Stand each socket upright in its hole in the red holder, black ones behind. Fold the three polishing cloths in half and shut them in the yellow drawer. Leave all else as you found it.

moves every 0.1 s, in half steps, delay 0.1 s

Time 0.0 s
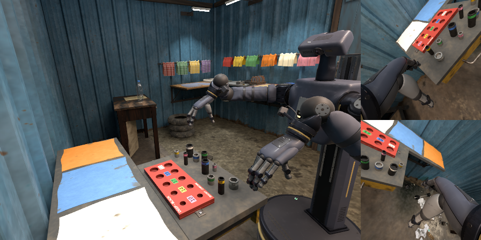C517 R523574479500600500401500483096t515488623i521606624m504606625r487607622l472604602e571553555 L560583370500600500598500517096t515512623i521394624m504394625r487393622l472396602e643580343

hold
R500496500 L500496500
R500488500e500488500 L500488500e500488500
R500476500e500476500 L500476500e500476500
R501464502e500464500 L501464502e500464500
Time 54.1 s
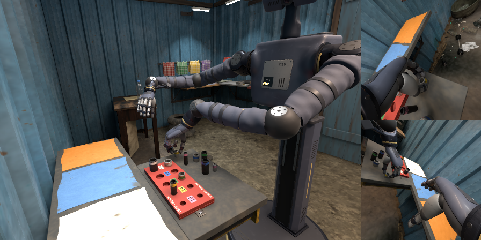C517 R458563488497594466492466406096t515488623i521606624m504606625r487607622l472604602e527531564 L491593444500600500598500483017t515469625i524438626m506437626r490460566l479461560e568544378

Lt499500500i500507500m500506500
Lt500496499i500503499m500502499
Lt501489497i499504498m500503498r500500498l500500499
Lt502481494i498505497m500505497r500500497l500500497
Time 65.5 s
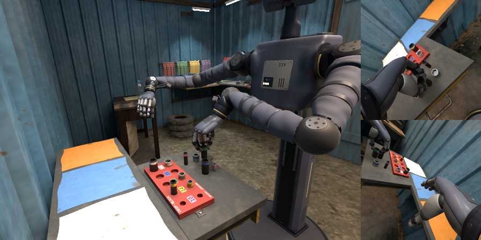C517 R458563488497594466492466406096t515488623i521606624m504606625r487607622l472604602e527531564 L520581425499600500597501526016t515469624i525440625m506437625r491459557l479460552e581547361

L461478460500506500500
L447494442500508500500e509474472
L440498436500508500500r500498499l500499499
L438498436500508500500
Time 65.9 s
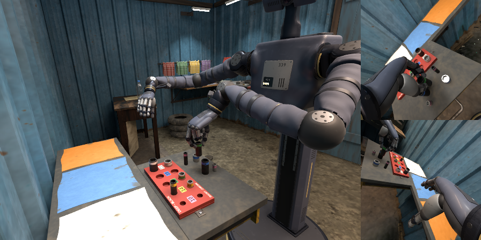C517 R458563488497594466492466406096t515488623i521606624m504606625r487607622l472604602e527531564 L512575418500600500597500522016t515469624i525440625m506437625r490458557l478459551e581542357

L439500438500508500500
L438498436500508500500
L438498436500510500500
L441498438501510502500e496480493
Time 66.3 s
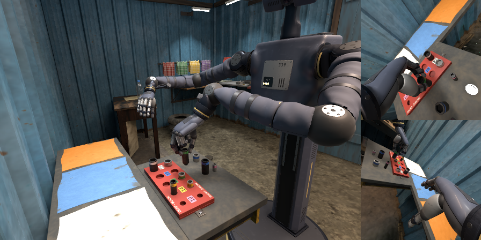C517 R458563488497594466492466406096t515488623i521606624m504606625r487607622l472604602e527531564 L499575404501600500599499516016t515469624i525440625m506437625r490457556l478458551e582538354

L444500439501508502500e492480496
L451504449501506502500
L462510462501504502500
L477520476
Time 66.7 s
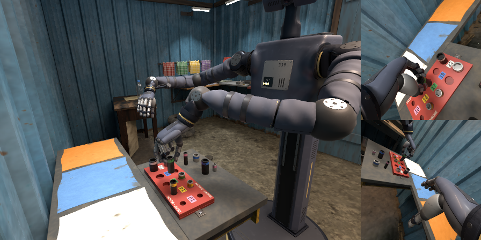C517 R458563488497594466492466406096t515488623i521606624m504606625r487607622l472604602e527531564 L487576392501600500599499510016t515469624i525440625m506437625r490457556l478458551e581535353

L490530489500502500500
L497532497
L500526500
L503518501
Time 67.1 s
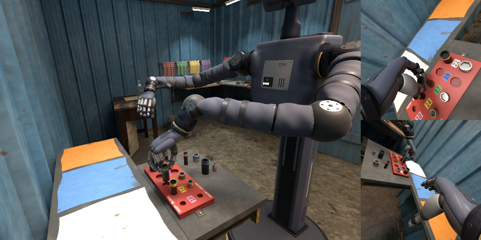C517 R458563488497594466492466406096t515488623i521606624m504606625r487607622l472604602e527531564 L483581388501600500600499508016t515469624i525440625m506437625r490457556l478458551e580536355

hold
hold
hold
hold
L499500498
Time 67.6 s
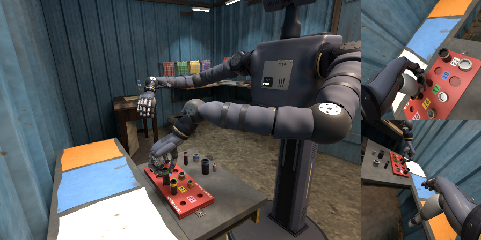C517 R458563488497594466492466406096t515488623i521606624m504606625r487607622l472604602e527531564 L484584389500600500600500508016t515469624i525440625m506437625r490457556l478458551e581538355

L499502498
L500506500
L500508500
L500510500
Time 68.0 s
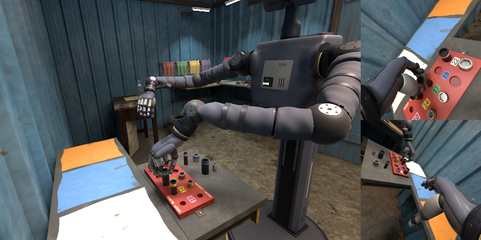C517 R458563488497594466492466406096t515488623i521606624m504606625r487607622l472604602e527531564 L484585388500600500600500508016t515469624i525440625m506437625r490457556l478458551e581538355

L500510500
L501508502
L500506500
hold
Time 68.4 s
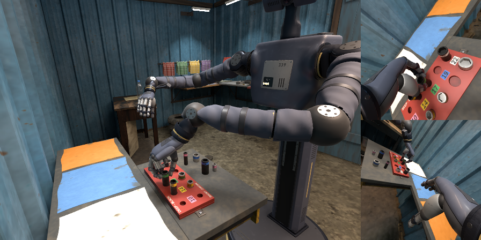C517 R458563488497594466492466406096t515488623i521606624m504606625r487607622l472604602e527531564 L483586389500600500600500508016t515469624i525440625m506437625r490457556l478458551e581539355

hold
hold
Lt501491498i499505499m500504499
L502500499t500501500i500501500m500501500
Lt500502500i500499500m500499500
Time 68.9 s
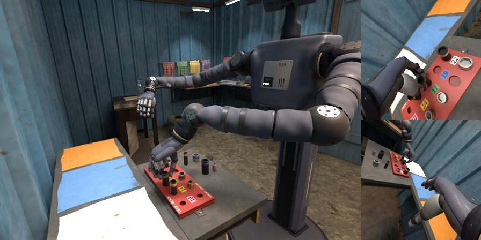C517 R458563488497594466492466406096t515488623i521606624m504606625r487607622l472604602e527531564 L483587388500600500600500508016t515470624i525440626m506437626r490457556l478458551e581539356

Lt500502500i500497500m500497500
Lt500503500i500496500m500496500
Lt500506500i500490500m500493500r500501502l500501501
Li499492500m500495500r500504504l501502505
